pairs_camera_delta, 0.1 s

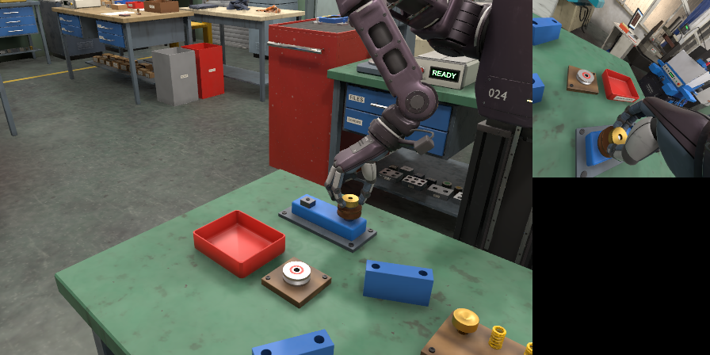R 152 39 776, 1 89 45, -100 2 -2, 22, tips 12 21 104, 21 55 105, 6 57 105, -9 36 47, -18 35 43. Base. Camera 1284, -1 -89 -45

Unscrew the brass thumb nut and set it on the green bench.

position x=+2 y=-1 z=+3 rotation rx=-0.2 ry=-27.0 rz=-14.2 grip=-15 thumb thumb_x=-2 thumb_y=+14 thumb_z=-4 index index_x=-1 index_y=-3 index_z=-1 middle middle_x=-1 middle_y=-7 middle_z=-2 ring ring_x=+0 ring_y=-1 ring_z=+0 little little_x=+0 little_y=+0 little_z=+1 | base forward=+0 left=+0 turn_left=+0.0
